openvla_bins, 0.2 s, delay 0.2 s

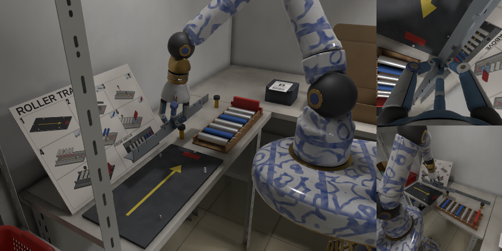R -49 -6 977, -12 83 54, -84 -37 38, 0, tips 0 -8 146, 5 5 146, -5 5 146. Base. Camera 562, -2 -89 -46

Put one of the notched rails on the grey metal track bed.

108 143 99 128 128 128 33 128 128 128 128 128 128 128 128 128 128 128 128
